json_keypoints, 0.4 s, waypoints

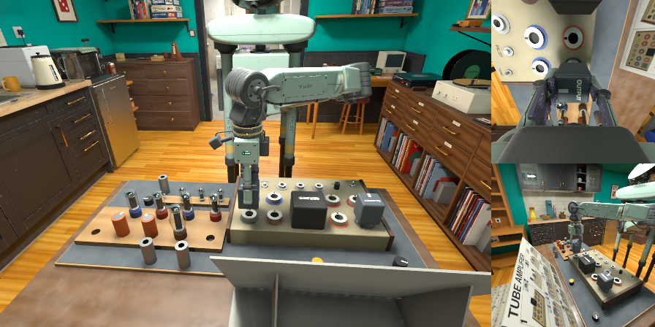R 681 -33 155, 0 0 -100, 100 -5 0, 49. Base. Camera 1203 -14 514, -88 -4 -48, -4 100 -2
{"arm": {"points": [681.3, -32.9, 274.6, 646.2, -31.2, 154.7, 715.6, -34.4, 154.4]}, "base": [0.0, 0.0, 0.000]}

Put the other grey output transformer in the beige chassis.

{"arm": {"points": [680.3, -33.2, 256.3, 650.2, -31.7, 136.3, 710.0, -34.5, 136.2]}, "base": [-0.1, 0.2, 0.000]}
